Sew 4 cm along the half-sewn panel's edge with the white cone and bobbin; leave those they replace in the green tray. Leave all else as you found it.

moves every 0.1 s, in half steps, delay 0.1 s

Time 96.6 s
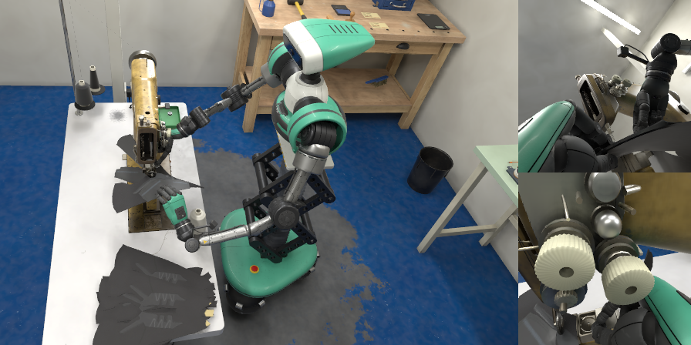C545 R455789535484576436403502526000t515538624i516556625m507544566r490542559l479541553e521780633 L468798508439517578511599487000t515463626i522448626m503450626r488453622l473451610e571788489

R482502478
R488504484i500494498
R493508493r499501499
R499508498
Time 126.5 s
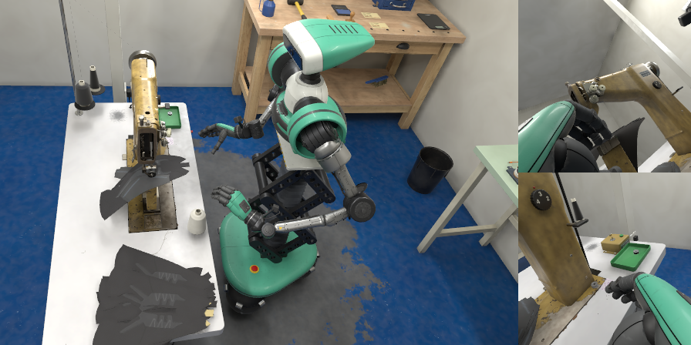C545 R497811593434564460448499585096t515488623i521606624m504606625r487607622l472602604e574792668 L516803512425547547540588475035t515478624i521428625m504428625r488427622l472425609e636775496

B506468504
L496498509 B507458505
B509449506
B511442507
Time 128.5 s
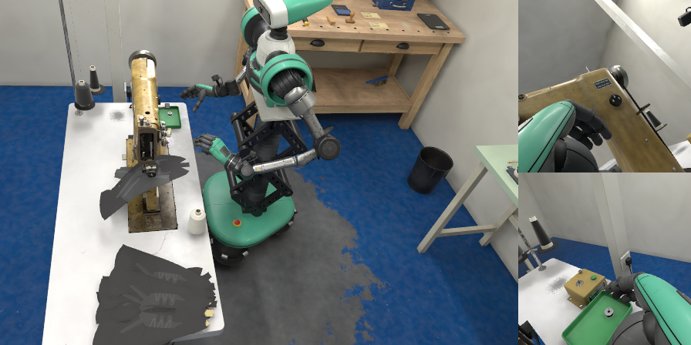C545 R470811657437564456443500582096t515488623i521606624m504606625r487607622l472603603e541792737 L494803577422547543541588478035t515478624i521428625m504428625r488427622l472425609e614775569

hold
hold
hold
hold
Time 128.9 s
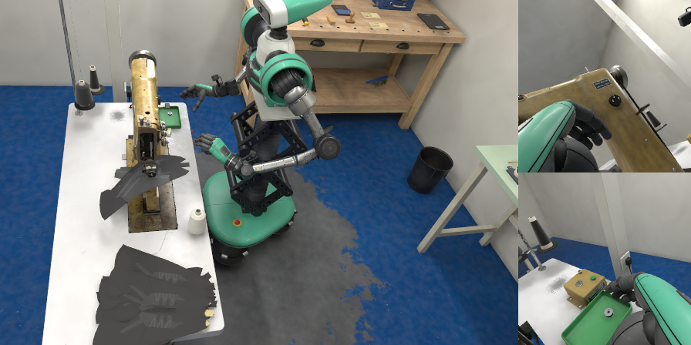C545 R470811657437564456443500582096t515488623i521606624m504606625r487607622l472603603e541792737 L494803577422547543541588478035t515478624i521428625m504428625r488427622l472425609e614775569

hold
hold
hold
hold
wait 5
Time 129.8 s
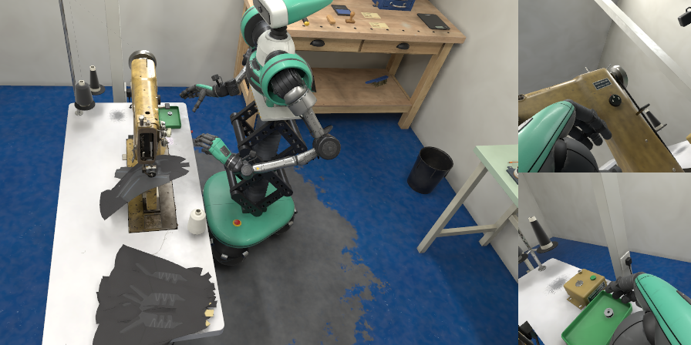C545 R470811657437564456443500582096t515488623i521606624m504606625r487607622l472603603e541792737 L494803577423547543541588478035t515478624i521428625m504428625r488427622l472425609e614775569

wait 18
R461480498500494500500t500508502i500493502m500498500r500498500l500498501
R420460496500490500500t500510502i500490502m500492500r500492500l500496502
R396448497500488500500i500491501m500489500r500489500l500496502e436496495
R398450495499486498500t500505500i500495500m500495500r500496500l500497502e433494495
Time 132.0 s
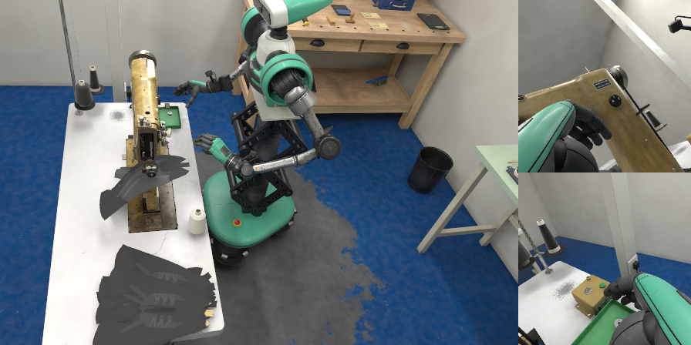C545 R460806657439564453439500579089t515495625i521598626m504601625r488602622l473598605e537792736 L494803577422547542541588478035t515478624i521428625m504428625r488427622l472425609e614775569

R399448497500486500500t500499500i500501500r500496500e433490495
R399448497500488500500t500505500i500498500m500499500e435490491
R399450497500490500500t500501500i500499500r500499500e435486487
R397454498500490500500t500503500i500498500m500499500r500499500e434486482
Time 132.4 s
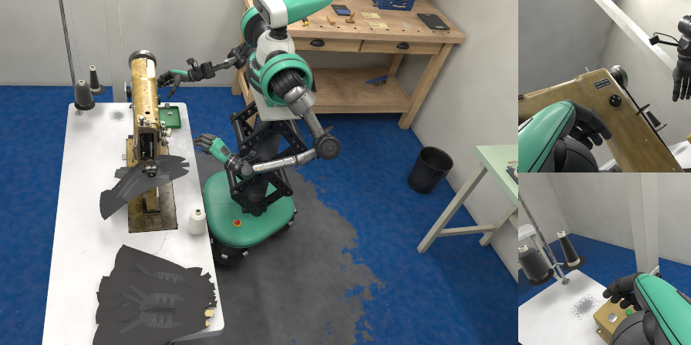C545 R439796656444564448432500573082t515499625i521595626m504597625r488596622l472596606e523790735 L494803577422547542541588478035t515478624i521428625m504428625r488427622l472425609e614775569

R397458501t500498500m500499500e436486477
R397460501m500499500e436484469
R396460499e437480464
R396460499e437476464
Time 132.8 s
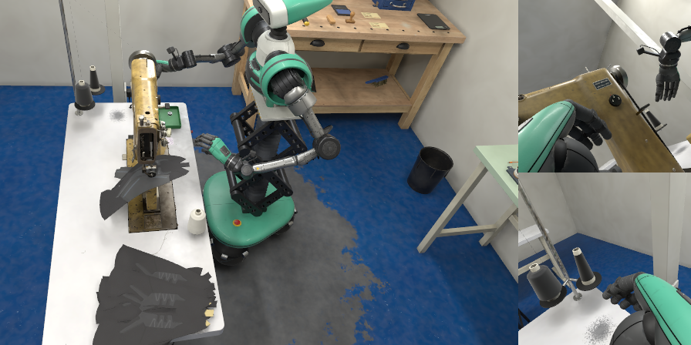C545 R418788656446564446429500571082t515499625i521595626m504596625r488596622l472596606e510787731 L494803577423547542541588478035t515478624i521428625m504428625r488427622l472425609e614775569

R396462499e439474463
R395464502e438470461
R394464500e441464459
R396466497e442460456
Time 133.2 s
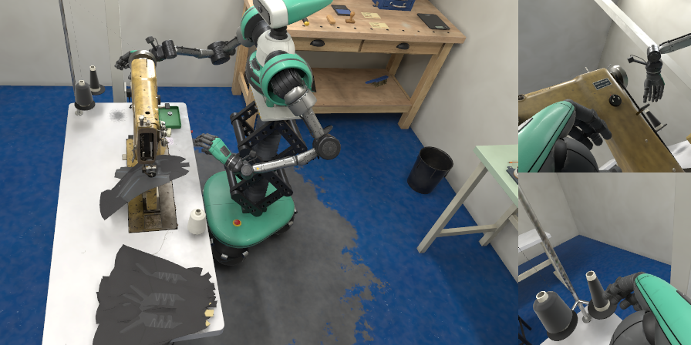C545 R397780657446564445429500571082t515498625i521595626m504595625r488596622l472596606e497782724 L494803577422547542541588478035t515478624i521428625m504428625r488427622l472425609e614775569

R404472482
R409484465
R414496443
R425504434
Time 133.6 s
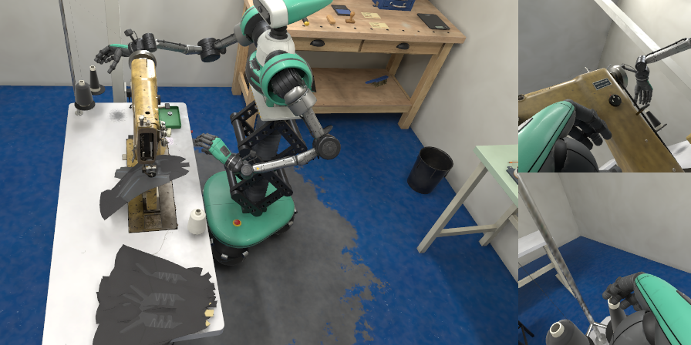C545 R377775653446564445429501570082t515498625i521595626m504595625r488596622l472596606e486774713 L494803577422547542541588478035t515478624i521428625m504428625r488427622l472425609e614775569

R456506452
R484502479
hold
hold
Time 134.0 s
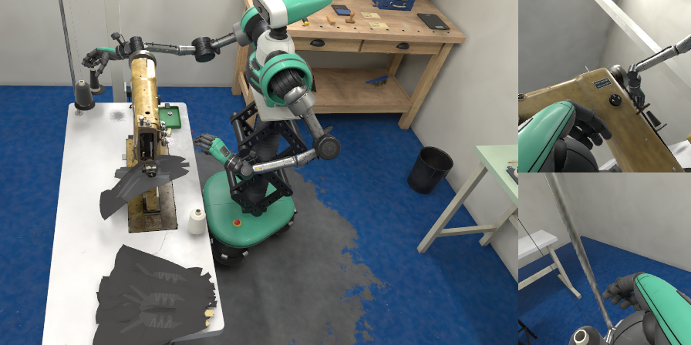C545 R369775645446564445429501571082t515498625i521595626m504595625r488596622l472596606e480767702 L494803577423547543541588478035t515478624i521428625m504428625r488427622l472425609e614775569

hold
hold
R499502498
R500502500
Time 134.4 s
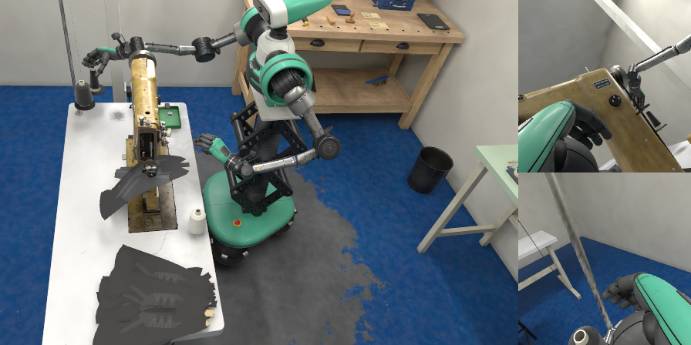C545 R369775645446564446429500571082t515498625i521595626m504595625r488596622l472596606e480767702 L494803577423547543541588478035t515478624i521428625m504428625r488427622l472425609e614775569

hold
R500500500
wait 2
R476520473
R456540449
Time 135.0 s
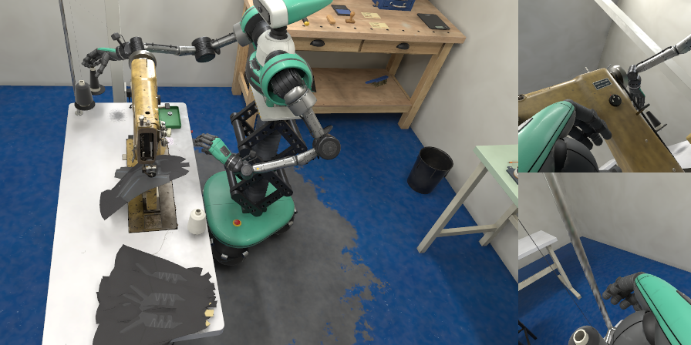C545 R369776645446564446429500571082t515498625i521595626m504595625r488596622l472596606e480767701 L494803577423547543541588478035t515478624i521428625m504428625r488427622l472425609e614775569

R459550450
R477548472
R490550488
R494552494
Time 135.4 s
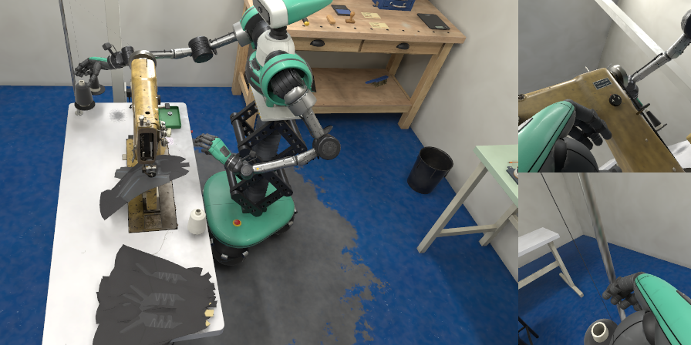C545 R361785636446564446429500571082t515498625i521595626m504595625r488596622l472596606e477761690 L494803577423547543541588478035t515478624i521428625m504428625r488427622l472425609e614775569

R495554496
R495550496
R498532497
hold
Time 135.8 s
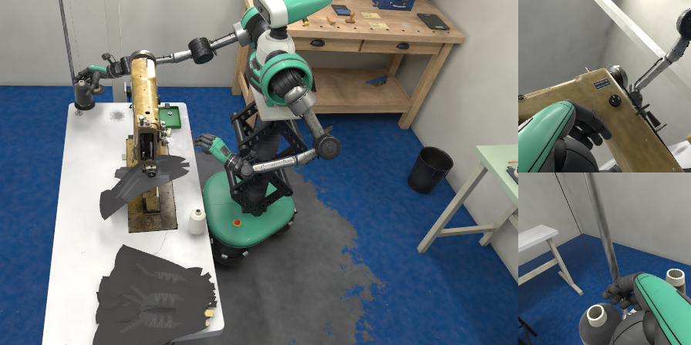C545 R360795635446564446429500571082t515498625i521595626m504595625r488596622l472596606e478760686 L494803577423547542541588478035t515478624i521428625m504428625r488427622l472425609e614775569

hold
hold
hold
hold
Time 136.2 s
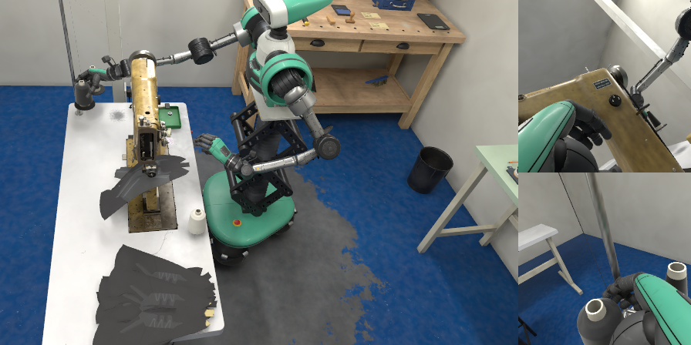C545 R360797635446564446430500571082t515498625i521595626m504595625r488596622l472596606e478760685 L494803577423547543541588478035t515478624i521428625m504428625r488427622l472425609e614775569

R498498501
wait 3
Rt500503500i500496500m500495500r500496500l500499501
hold
Rt500503500i500496500m500495500r500496500l500497501
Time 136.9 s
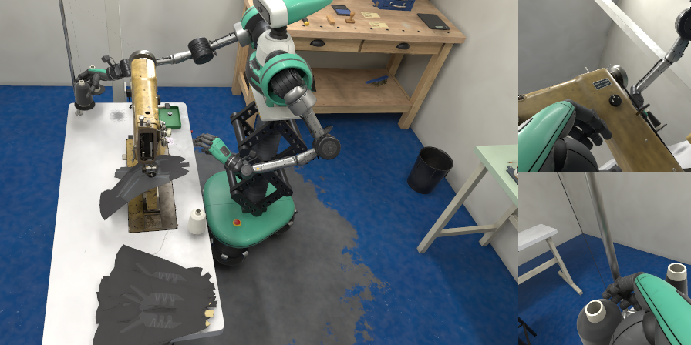C545 R360797635446564446430500571080t515499625i521594626m504594625r488595622l472596606e478760685 L494803577423547543541588478035t515478624i521428625m504428625r488427622l472425609e614775569

Rt500503500i500496500m500495500r500496500l500495502
Ri500496500m500495500r500496500l500494502
Rt500503500i500496500m500495500r500496500l500495501
Rt500503500i500496500m500495500r500496500
